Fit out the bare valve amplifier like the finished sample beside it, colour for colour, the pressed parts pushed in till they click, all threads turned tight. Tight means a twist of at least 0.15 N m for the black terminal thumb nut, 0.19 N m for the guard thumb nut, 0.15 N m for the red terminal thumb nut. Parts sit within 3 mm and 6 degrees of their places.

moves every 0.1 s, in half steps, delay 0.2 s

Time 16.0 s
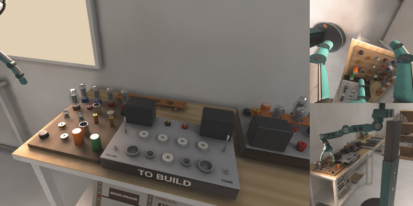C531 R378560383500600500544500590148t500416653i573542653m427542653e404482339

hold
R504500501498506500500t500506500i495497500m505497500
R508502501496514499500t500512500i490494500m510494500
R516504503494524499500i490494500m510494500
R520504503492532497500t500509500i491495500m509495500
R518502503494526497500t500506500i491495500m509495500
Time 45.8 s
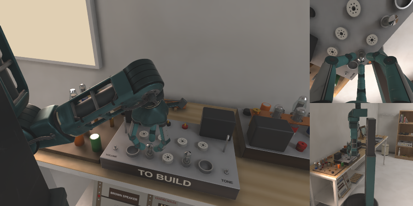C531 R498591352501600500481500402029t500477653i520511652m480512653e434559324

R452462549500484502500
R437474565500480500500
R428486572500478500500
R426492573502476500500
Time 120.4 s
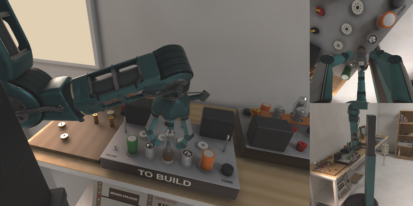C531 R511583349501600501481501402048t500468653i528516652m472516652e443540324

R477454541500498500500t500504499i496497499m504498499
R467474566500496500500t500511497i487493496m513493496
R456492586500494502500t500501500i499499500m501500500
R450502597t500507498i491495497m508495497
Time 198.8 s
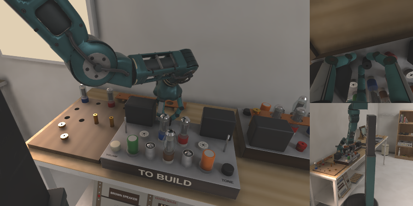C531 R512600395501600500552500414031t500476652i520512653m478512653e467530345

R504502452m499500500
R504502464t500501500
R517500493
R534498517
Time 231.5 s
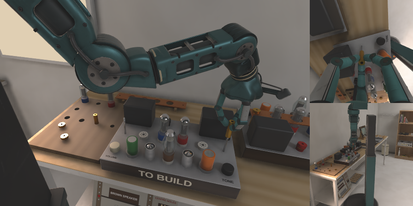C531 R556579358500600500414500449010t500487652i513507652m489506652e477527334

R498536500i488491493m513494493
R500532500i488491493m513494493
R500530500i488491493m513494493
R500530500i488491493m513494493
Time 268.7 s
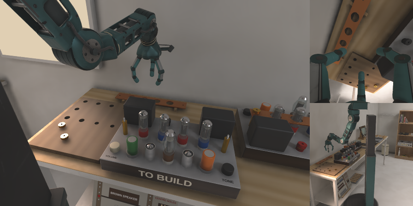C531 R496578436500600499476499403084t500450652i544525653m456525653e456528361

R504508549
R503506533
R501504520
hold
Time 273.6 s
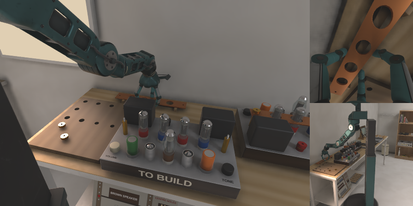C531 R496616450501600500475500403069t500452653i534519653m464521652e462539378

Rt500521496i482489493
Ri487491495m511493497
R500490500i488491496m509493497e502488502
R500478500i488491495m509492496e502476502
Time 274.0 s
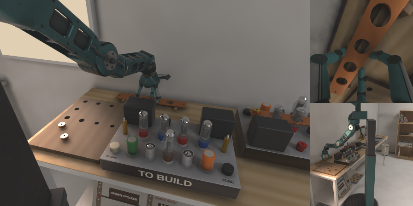C531 R496616450501600500475500403057t500451652i525515651m472516650e462539378

R502470502i489490495m509492496e502470502
R502472500i489489494m508491496e502478500
R500482498i490489494m508491496e500492500
Ri490488494m507490496e500502498
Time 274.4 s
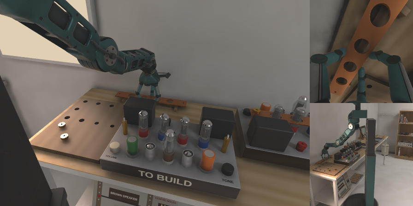C531 R496613451500600500475500403057t500450653i525515651m473516651e462535378

Rt500523495i491488495m507490496
Ri492487495m507489496
Ri492487495m506489496
R501490496i492486495m506488496
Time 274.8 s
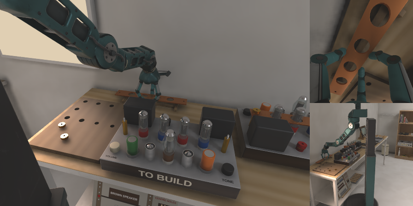C531 R496612450500600500475500403056t500450653i525514651m473516651e462534378

R502484490i493486495m505488496
R505476479502502500500i493486496m505488497
R510464461i494486496m504488497
R515450446500502500500i494486496m504488497
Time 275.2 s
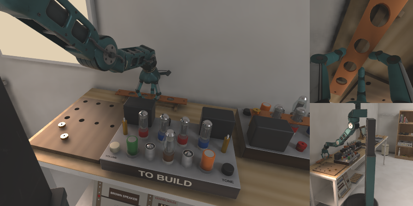C531 R496611450500600500475500403056t500450653i525514651m473516650e461535377

R519438432500504500500i494485495m503487497
R522426425i494485495m503487497
R523424419500504500500i495486496m503487497
R523424419500504500500i495486496m503487497
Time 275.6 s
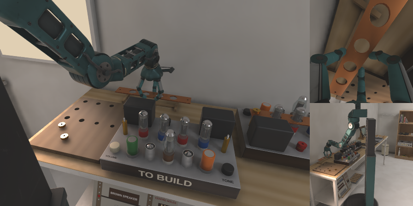C531 R499602439500600500473500404057t500450653i525514651m473516650e459544366

R523426419500504500500i495486496m503487497
R523430417500504500500i495486496m503487497
R524434415i495486496m503487497
R522440410i495486496m503487497
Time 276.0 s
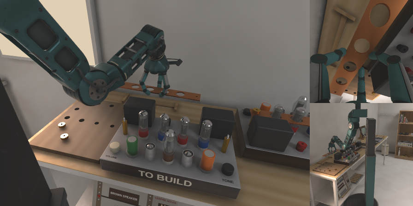C531 R504587422500600500470500405057t500450653i525514651m473516650e459549356

R521448404500498500500i495486496m503487497
R520460400500496500500i495486496m503487497
R520466398500496500500i495486496m503487497
R521472396500494500500i495486496m502487497
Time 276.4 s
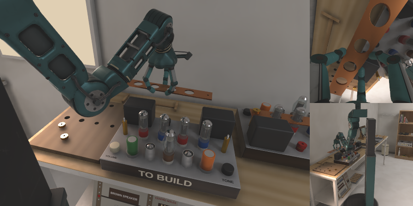C531 R508575402500600501469500405057t500450653i525514651m473516651e461552348

R520476398500494500500i495486496m502487497
R517482404498494500500i495486496m502487497
R515490415498494500500i495486496m503487497
R513502431500496500500i495486496m503487497
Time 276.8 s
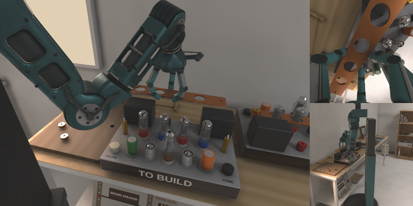C531 R512569380500600501473501404057t500450653i525514651m473516650e462553339

R508516453500498500500i495486496m503487497
R505522470500498500500i495486496m502487497
R502518488i495486496m502487497
R500510498i495486496m502487497
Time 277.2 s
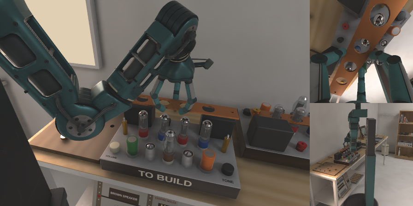C531 R515570365500600500476500403057t500450653i525515651m473516650e462554333

Ri495486496m502487497
Ri495486496m502487498
Ri495486496m502487498
Ri495486496m502487498
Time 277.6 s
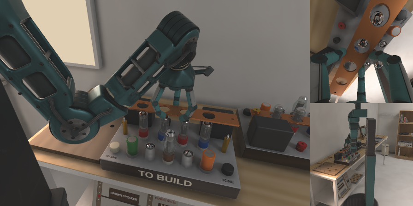C531 R515574364500600500476500403057t500450653i525515651m473516650e460555331

Ri495486496m503487497
Ri495486496m503487497
Ri495486496m503487497
Ri495486496m502487497
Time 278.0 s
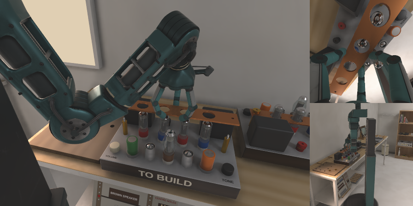C531 R515574364500600500476500403057t500450653i525515651m472516651e460555331

R498500498500502498500i495486496m502487498
R498506498501504496500i495486496m502487498
R496510497i495486496m502487498
R498510498i495486496m502487497
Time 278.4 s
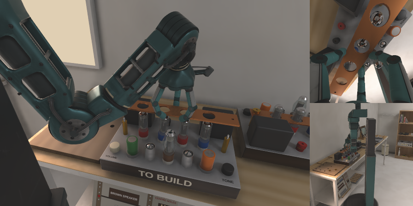C531 R515574364501600500475500403057t500450653i525515651m473516650e460555331

R498510498i495486496m503487497
R500510500i495486496m503487497
R500512500i495486496m502487497
R498516500i495486496m502487497
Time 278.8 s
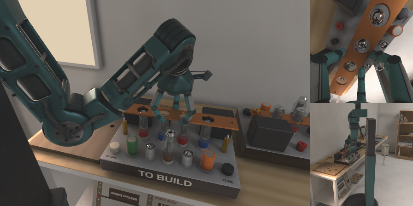C531 R515577363501600500475500403057t500450653i525515651m473516651e457556331

R498518500i495486496m502487497
R498518500i495486496m502487498
R498518500i495486496m502487498
R500518498i495486496m502487498
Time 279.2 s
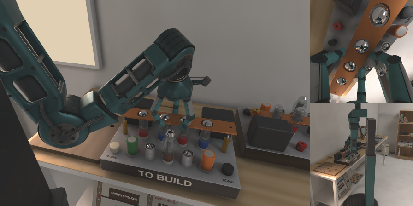C531 R515582363501600500475500403057t500450653i525515651m473516650e455557330

R500514498i495486496m502487497
R498506500500502498500i495486496m502487497
R498498500i495486496m502487497
Ri495486496m502487497
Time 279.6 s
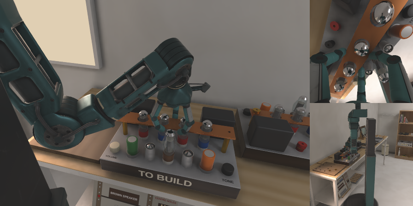C531 R515586363501600500475500403057t500450653i525515651m472516651e453557329

Ri495486496m502487497
Ri495486496m502487497
Ri495486496m502487498
Ri495486496m502487498
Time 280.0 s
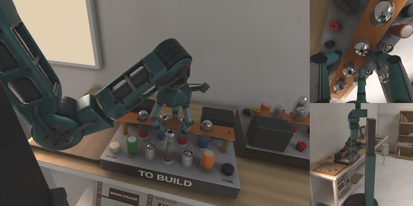C531 R515586363502600500474500403057t500450653i525515651m473516650e452558329

Ri495486496m502487498
R500496500i495486496m502487497
R500498500502498500500i495486496m502487497
R500502500i495486496m502487497
R500504500i495486496m502487498
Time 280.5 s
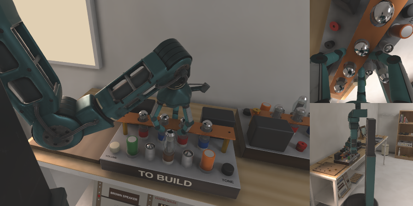C531 R515586363502600500474500403057t500450653i525515651m472516651e452558329

R500506500i495486496m502487498
R498506500i495486496m502487498
R498504500i495486496m502487497
R498504500i495486496m502487497
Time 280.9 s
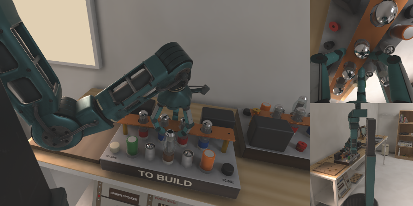C531 R515588363502600500475501403057t500450653i525515651m472516651e452558329

R500506498i495486496m502487497
R500506498i495486496m502487497
R500504500i495486496m502487497
R498500500i495486496m502487498
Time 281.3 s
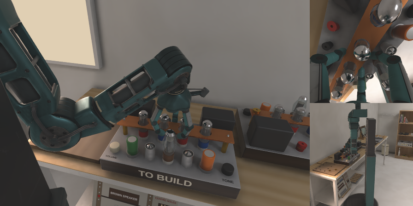C531 R515590363502600500475501403057t500450653i525515651m473516651e451558329

Ri495486496m502487498
Ri495486496m502487498
Ri495486496m502487497
R500500500t500513498i496494498m502495499
Rt500501500i500499500m500499500
Rt500499500i501500500m499500500
Rt500499500i501501500m498501500
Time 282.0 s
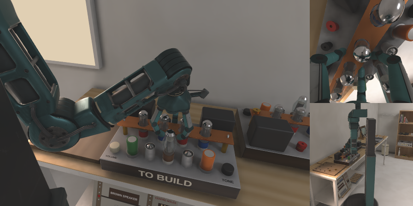C531 R515591363502600500475501403057t500450653i525515651m472516650e451558329

Rt500499500i502501500m498501500
Rt500498500i503501500m497502500
Rt500493500i512507501m488507501
Rt500491499i521512500m484509501
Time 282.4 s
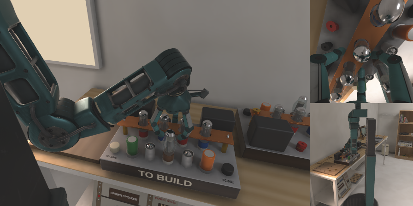C531 R515591363502600500475501403062t500447653i527516651m471517651e451558329

Rt500495499i518510500
Rt500499500i510506500
Rt500504500
Rt500505501m499501501
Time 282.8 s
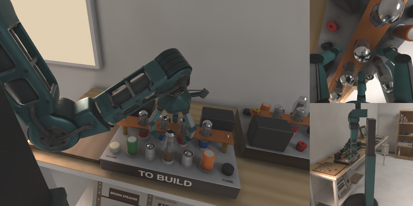C531 R515591363502600501475501403092t500440652i545526652m456525652e451558329

Rt500505500
Rt500505500
Rt500503500
R498494500
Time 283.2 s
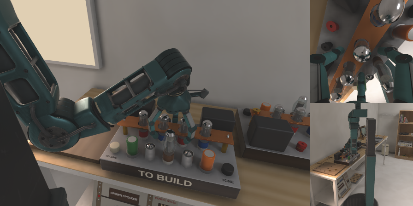C531 R515591363502600500475501403091t500445653i546527652m454526653e451558329

R498486500
R500470500t500505500i495497500m504498500
R500448500t500511500i491495500m509495500
R496434501t500512500i489494500m510494500
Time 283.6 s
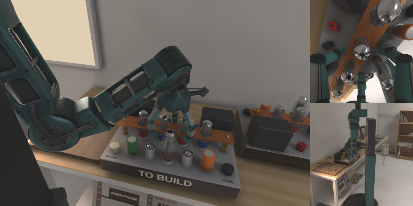C531 R515589363502600500475501403089t500447653i546527652m454526653e451558329

R489430506t500512500i490494500m510494500
R472440512t500512500i490494500m511494500
R446456520500498502500t500512500i490494500m511494500
R423474528500496502500t500511500i490494500m511494500
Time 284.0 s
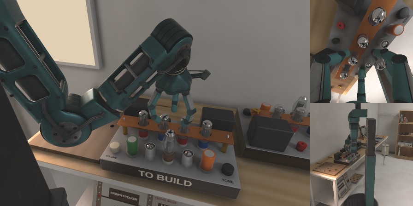C531 R513575364502600501475501403064t500461653i535520652m465520653e456557331

R406490532500492500500t500506500i496498500m505497500
R398500532500488500500t500503500i496498500m504498500
R396504532500486502500t500504499i496498499m505497498
R397510534500482502500t500501500i499499500m502499500
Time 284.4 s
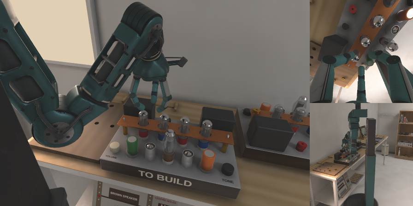C531 R496570370502600501479501402041t500472653i526515652m475514653e450558332

R399518535500478502500i499499500
R399524535500474502500
R401530535500472502500t500499500
R403534535500472502500
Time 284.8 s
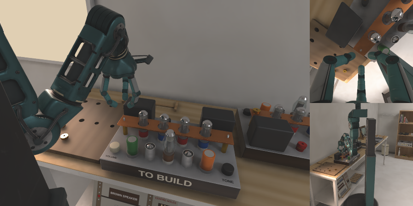C531 R474573378502600500493500400036t500474653i524514652m477513653e438560328

R404536533502474502500
R404536531502474502500
R402536531502474502500
R402536531502474502500
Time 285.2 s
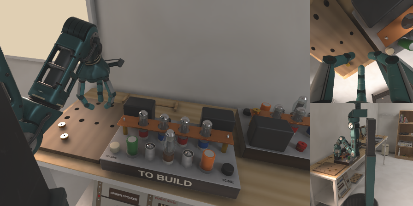C531 R453580385502600500514500401037t500473652i524514652m477513653e431560320

R402538531500474502500
R402540529500474502500
R406540530502474502500
R415542527502476502500
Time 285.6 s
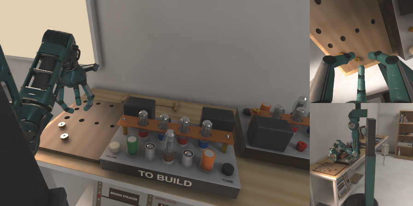C531 R432588392501600499533499406037t500473652i524514652m477513653e432560317

R428544523502480502500
R444542520502486502500
R461540514500490502500
R478534509500494502500
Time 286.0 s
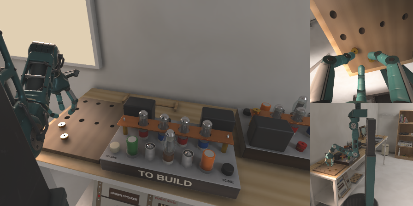C531 R415598397501600500548499412037t500473652i524514652m477513653e433560319

R491524505
R498514502
hold
hold
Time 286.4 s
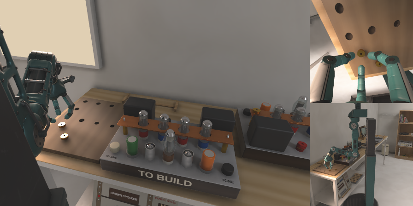C531 R410604399501600500551500414037t500473652i524514652m477513653e433560321

R500500500
hold
R500504500
R498514500
R498526500
R500536500
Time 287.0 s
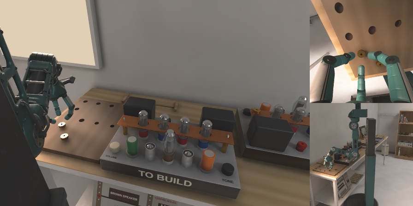C531 R410605399500600500551500414037t500473652i524514652m477513653e433560321

R500536500t500505500i496498500m505497500
R500528500
R500516500t500505500m505497499
R500506500t500505500i496498500m505497499
